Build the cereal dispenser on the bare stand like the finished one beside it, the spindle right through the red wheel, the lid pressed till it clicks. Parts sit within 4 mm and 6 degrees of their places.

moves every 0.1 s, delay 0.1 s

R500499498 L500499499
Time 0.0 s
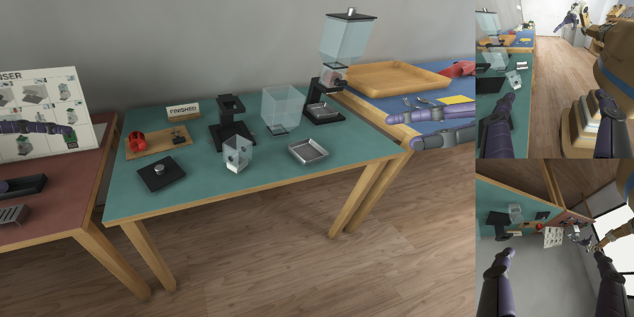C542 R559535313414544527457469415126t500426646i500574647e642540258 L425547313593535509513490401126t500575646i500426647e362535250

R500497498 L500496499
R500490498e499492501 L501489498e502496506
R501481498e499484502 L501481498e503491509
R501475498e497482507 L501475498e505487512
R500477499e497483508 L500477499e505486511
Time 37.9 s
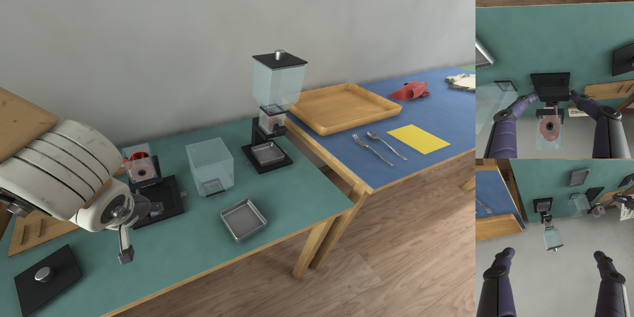C542 R606535319440546566420470448126t500426646i500574647e638520216 L445600320481588543408500460046t500531646i500469646e420502292

L497496516
L497498508
hold
hold
hold
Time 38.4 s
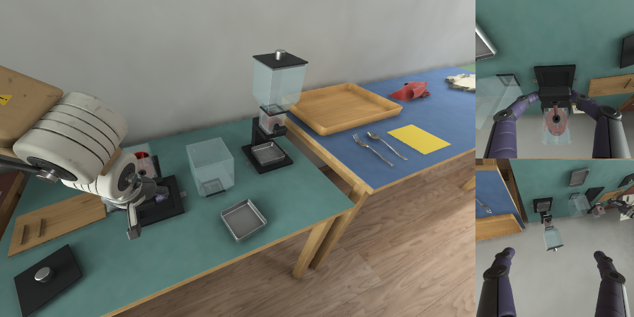C542 R606535319440546566420470448126t500426646i500574647e638520216 L446598328482589542408500461046t500531646i500469646e418502292

hold
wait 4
L498499498
hold
hold
hold
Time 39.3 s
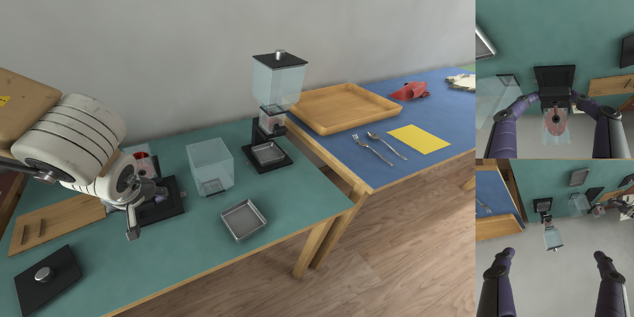C542 R606535319440546566420470448126t500426646i500574647e638520216 L445598327482589543408500461046t500531646i500469646e417502292

L499499501502500501500
L499499502504500501500
L498499502504500501500
L498499502503500501500
L496499505502500501500
L495499509
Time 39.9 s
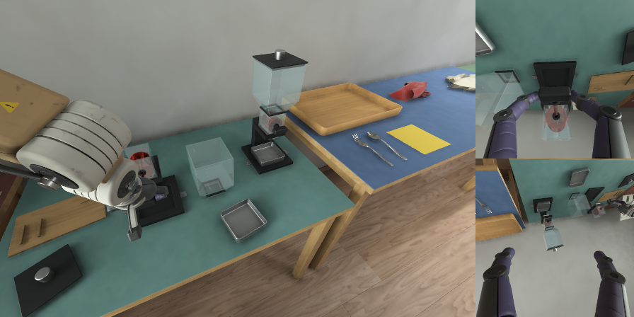C542 R606535319440546566420470448126t500426646i500574647e638520216 L445598329481586547408501461046t500531646i500469646e419503292

L494499511
L494499512
L492498516
L490498520e494503500
L489499522e494503500
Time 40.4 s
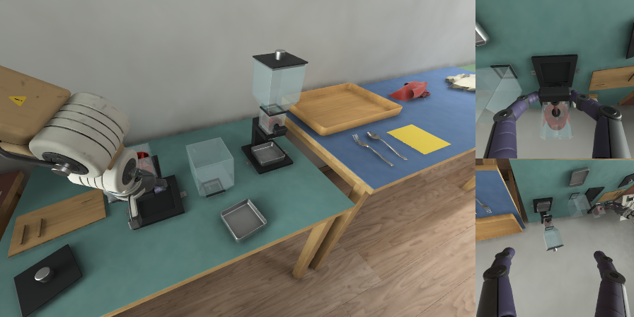C542 R606535319440546566420470448126t500426646i500574647e638520216 L442598336480586547408500461046t500531646i500469646e416505293

L489498523
L490498520e492510503
L492499516e491513504
L495499508e495509503
hold
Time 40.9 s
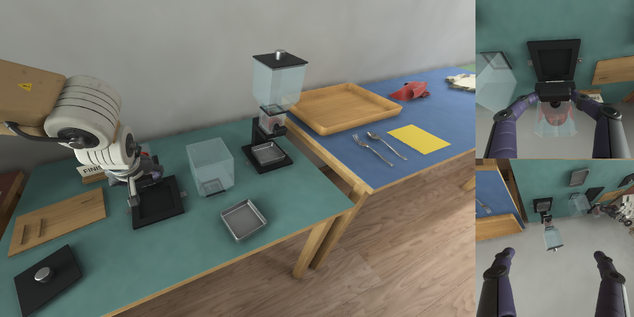C542 R606535319440546566420470448126t500426646i500574647e638520216 L437598347480586547408500461046t500531646i500469646e412508293

L499498499
hold
Lt500484496i500523493
Lt500495499i500508499
Lt500501500i500499500
Lt500503500i500497500
Lt500505500i500495500
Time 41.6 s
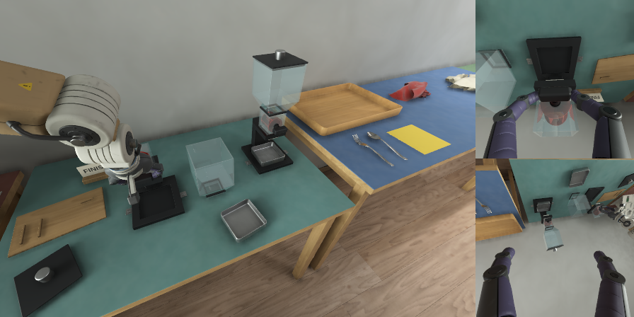C542 R606535319440546566420470448126t500426646i500574647e638520216 L437598348480586548408500461048t500533646i500468647e411509293

Lt500511500i500490500
Lt500508500
Li500494500
Li500498500
hold
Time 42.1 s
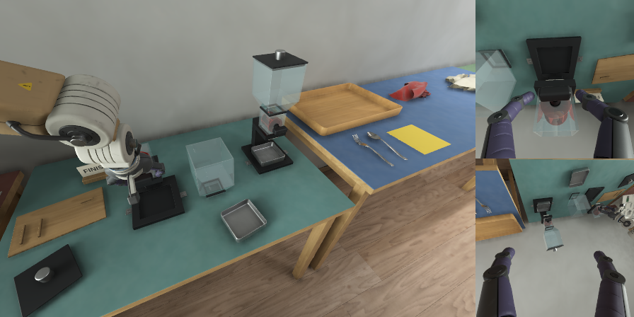C542 R606535319440546566420470448126t500426646i500574647e638520216 L437598348480586548408500461068t500543646i500458647e411509293

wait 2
L500497498
L501488495
L502479492
L502476491
L502479492
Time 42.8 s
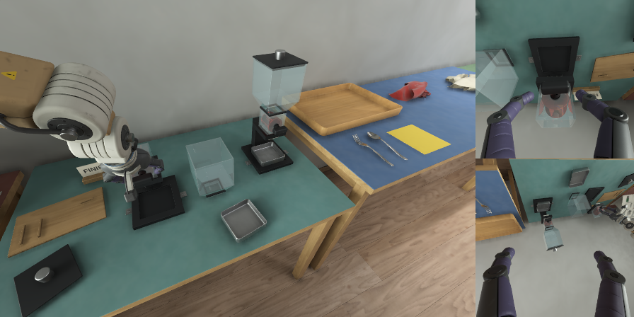C542 R606535319440546566420470448126t500426646i500574647e638520216 L438592346480586548408501461068t500543646i500458647e411505291

L501487495
L500495498
hold
hold
hold
B500494504
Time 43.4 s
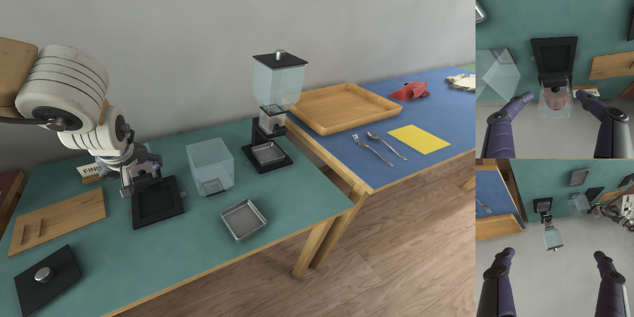C542 R606535319440546566420470448126t500426646i500574647e638520216 L438588345480586548408500461068t500543646i500458647e411503290

B501484511
B502472520
R503500500500500501500 B503462527
R503500499 B504453533
B505446538
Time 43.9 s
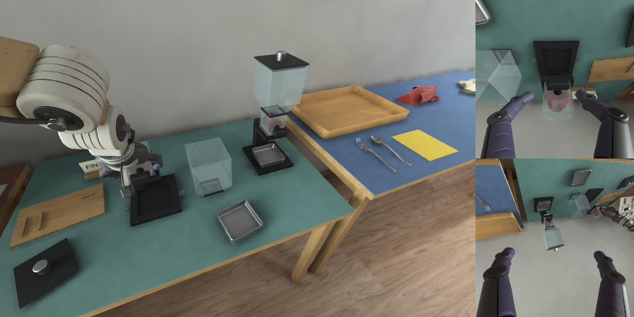C542 R606534319440546566420470448126t500426646i500574647e642520218 L439589345480586548408501461068t500543646i500458647e414503289

B505441541
B505437544
R500499499 B505437544
B506438544
B505443541
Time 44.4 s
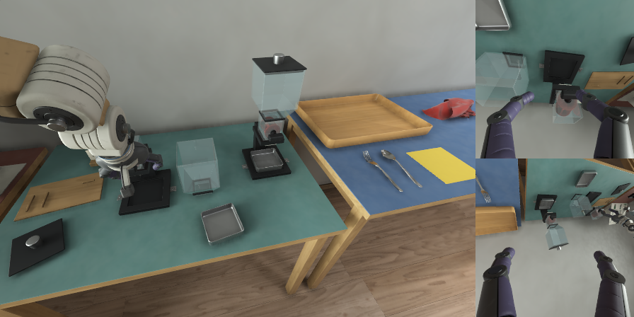C542 R606535319440545566420469448126t500426646i500574647e641520218 L438588345480586548408500461068t500543646i500458647e413503289

B504448537
B503456531
B503467523
B502478515
B500490507
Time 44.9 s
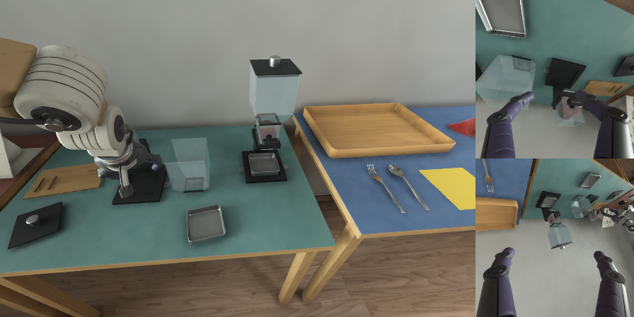C542 R606535319440545566420469448126t500426646i500574647e637520216 L438588345480586548408500461068t500543646i500458647e409503290

hold
hold
hold
hold
hold
